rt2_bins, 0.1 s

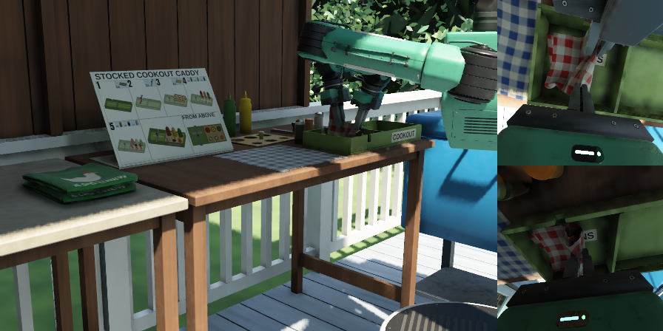R 488 -232 875, -25 11 -96, -41 -91 0, 10. L 420 -184 880, 31 -14 -94, -41 -91 0, 2. Base. Camera 83 1649 1142, 36 -91 -21, -93 -37 0

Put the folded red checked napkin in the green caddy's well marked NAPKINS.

0 126 122 122 128 128 128 241 126 122 122 128 128 128 255 128 128 128
